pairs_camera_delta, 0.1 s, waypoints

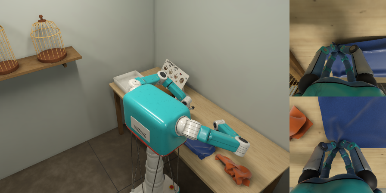R 545 375 1704, 3 81 59, 20 -58 79, 6, tips 0 -9 123, 8 0 123, 0 11 123, -6 0 123. L 349 213 1934, 2 80 59, 98 11 -19, 2, tips 0 10 122, 7 0 123, 0 -6 123, -11 0 123. Base. Camera 1353, -2 -81 -59

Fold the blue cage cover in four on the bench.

R: position x=-6 y=-8 z=-12 rotation rx=+0.2 ry=+0.1 rz=+0.7 grip=-6 thumb thumb_x=+0 thumb_y=+23 thumb_z=-17 index index_x=-29 index_y=+0 index_z=-24 middle middle_x=+0 middle_y=-33 middle_z=-26 ring ring_x=+29 ring_y=+0 ring_z=-25 | L: position x=-7 y=-10 z=-12 rotation rx=-0.4 ry=-0.6 rz=-0.2 grip=-2 thumb thumb_x=+0 thumb_y=-20 thumb_z=-14 index index_x=-29 index_y=+0 index_z=-24 middle middle_x=+0 middle_y=+30 middle_z=-26 ring ring_x=+31 ring_y=+0 ring_z=-24 | base forward=+0 left=+0 turn_left=+0.0
